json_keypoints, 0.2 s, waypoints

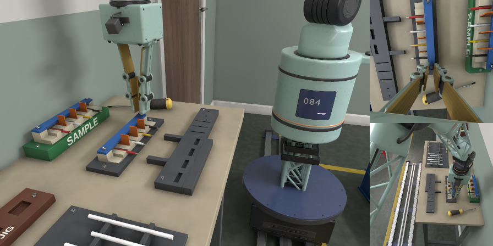R 595 -504 66, 0 0 -100, -21 -98 0, 14. Base. Camera 1170 -202 336, -85 -27 -46, -29 96 -2
{"arm": {"points": [594.8, -503.4, 186.5, 598.7, -487.5, 66.4, 591.6, -520.3, 66.5]}, "base": [0.0, 0.0, 0.000]}

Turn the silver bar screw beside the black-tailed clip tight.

{"arm": {"points": [594.8, -503.5, 193.5, 598.7, -487.5, 73.4, 591.6, -520.3, 73.5]}}
